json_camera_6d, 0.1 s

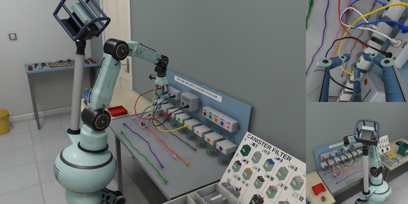R 67 -43 1742, 8 84 54, 91 -29 31, 40, tips 0 -28 147, 24 14 147, -25 14 147. Base. Camera 871, 0 -93 -37
{"arm": {"position": [0.067, -0.043, 1.742], "rotation": [-0.415, -0.461, 0.784, 0.906, -0.285, 0.312], "gripper": 0.040, "thumb": [0.000, -0.028, 0.147], "index": [0.024, 0.014, 0.147], "middle": [-0.025, 0.014, 0.147]}, "base": [0.000, 0.000, 0.000]}

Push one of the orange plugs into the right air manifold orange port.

{"arm": {"position": [0.082, -0.022, 1.694], "rotation": [-0.309, -0.459, 0.833, 0.947, -0.225, 0.228], "gripper": 0.040, "thumb": [0.000, -0.028, 0.147], "index": [0.024, 0.014, 0.147], "middle": [-0.025, 0.014, 0.147]}, "base": [0.000, 0.000, 0.000]}
